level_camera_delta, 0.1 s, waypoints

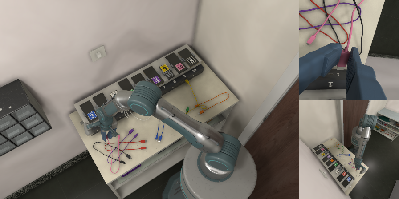R -292 1463 558, -17 97 -17, -86 -23 -45, 14. Base. Camera 2403, -3 88 48, 100 3 0

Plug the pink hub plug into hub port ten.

R502406467502458500494 B500500500
